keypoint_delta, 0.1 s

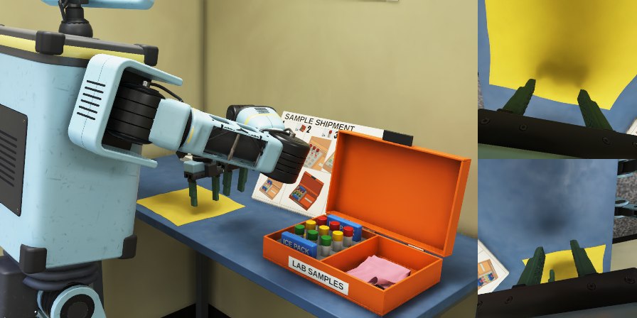R -4 525 1486, -9 99 10, -75 0 -66, 42. L -89 594 1587, 5 100 -6, 75 0 66, 70. Base. Camera 636, 1 28 96, 100 -2 0

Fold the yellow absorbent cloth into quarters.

R488510515500500500500500501 L476486527486498474528498511 B500500500
